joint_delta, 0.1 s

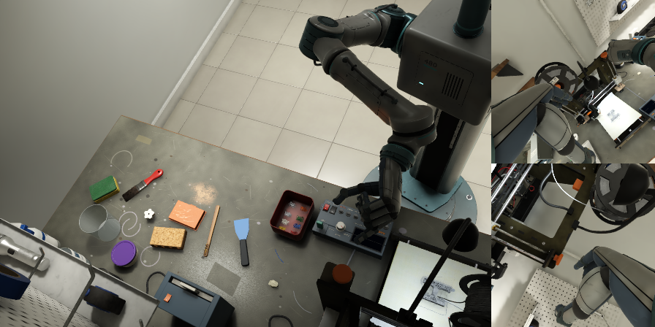R joints 122 12 84 87 22 78 162, 644 80 1265, 85 -46 -26, 49 87 5, 47, tips 15 2 122, 15 93 122, 6 36 86, -8 31 77, -18 32 68. L joints 157 60 83 91 -19 -148 99, 398 301 1367, 0 0 -100, -99 -17 0, 93, tips 15 10 122, 21 -103 119, 4 -105 123, -13 -106 119, -28 -102 98. Torso joints 787. Camera 899 263 2063, -24 -46 -85, -66 72 -21

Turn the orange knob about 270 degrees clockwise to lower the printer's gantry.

R512521502533504518497500t500500500i500500500m500500500r500500501l500501503 L499500501500498501499500
